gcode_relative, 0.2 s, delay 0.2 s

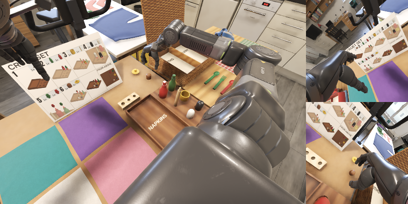R 469 -473 167, 0 0 -100, 100 9 0, 60, tips 15 9 125, 24 84 126, 6 84 125, -10 41 66, -22 39 59. L 533 -53 344, -1 0 -100, -100 0 1, 96, tips 15 12 123, 21 -106 124, 4 -106 125, -13 -107 122, -28 -104 102. Base. Head -46 52. Camera 65 -58 612, 40 -44 -80, -72 -70 3

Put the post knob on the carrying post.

T1 G91 G1 X17.4 Y-14.2 Z-21.0 A0.1 B-0.1 C-5.7 S61.9
